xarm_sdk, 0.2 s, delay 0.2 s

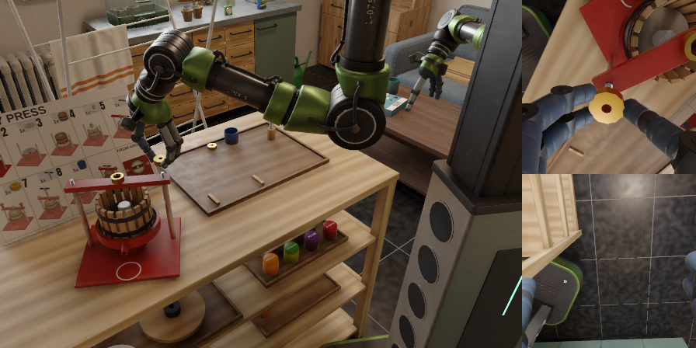R 595 -223 144, 5 2 -100, 52 -85 1, 126, tips 0 -75 146, 12 74 147, -12 74 147. L 217 574 240, -3 -4 -100, 55 83 -5, 21, tips 0 19 145, 12 -19 146, -12 -18 146. Base. Camera -570 470 718, 82 -12 -56, -15 -99 0
right.set_servo_cartesian([594.6, -223.3, 144.1, 179.7, -3.1, 31.3])
right.set_gripper_position(850)
right.move_thumb(0.0, -74.8, 145.6)
right.move_index(11.5, 73.6, 146.7)
right.move_middle(-11.5, 73.6, 146.7)
left.set_servo_cartesian([216.8, 573.9, 240.0, -177.4, -0.1, 146.5])
left.set_gripper_position(141)
left.move_thumb(0.0, 19.3, 144.6)
left.move_index(11.5, -19.1, 146.1)
left.move_middle(-11.5, -18.4, 146.4)
base.move(0.0, 0.0, 0.0)

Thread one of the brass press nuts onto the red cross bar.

right.set_servo_cartesian([594.6, -223.4, 144.0, 179.7, -3.2, 31.3])
left.set_servo_cartesian([213.8, 575.3, 238.6, -176.3, -0.4, 147.5])
left.set_gripper_position(41)
left.move_thumb(0.0, 7.1, 140.2)
left.move_index(11.5, -10.1, 143.1)
left.move_middle(-11.5, -8.2, 143.0)
base.move(-0.1, 0.2, 0.0)
